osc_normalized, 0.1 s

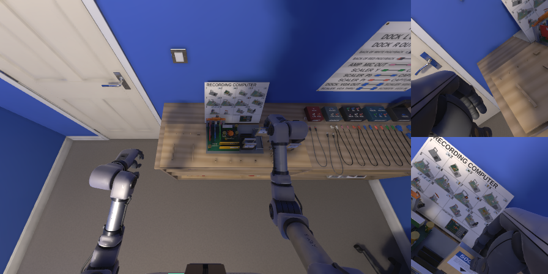R 586 -344 241, 4 0 -100, 100 1 4, 3, tips 14 37 123, 21 55 125, 5 55 125, -12 42 56, -28 39 51. L 391 331 246, 0 0 -100, -100 -3 0, 21, tips 15 -29 125, 22 -65 125, 5 -64 125, -11 -40 66, -27 -37 59. Base. Head 0 66. Camera 220 0 926, 41 0 -91, 0 -100 0

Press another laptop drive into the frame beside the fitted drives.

[0.025, 0.079, -0.017, 0.000, 0.000, 0.000, 1.00, 0.000, 0.000, 0.000, 0.000, 0.000, 0.000, 0.000, 0.000, 0.000, 0.000, 0.000, 0.000, 0.000, 0.000, 0.000, 0.000, 0.000, 0.000, 0.000, 0.000, 0.000, 0.57, 0.000, 0.000, 0.000, 0.000, 0.000, 0.000, 0.000, 0.000, 0.000, 0.000, 0.000, 0.000, 0.000, 0.000, 0.000, 0.000, 0.000, 0.000, 0.000, 0.000]
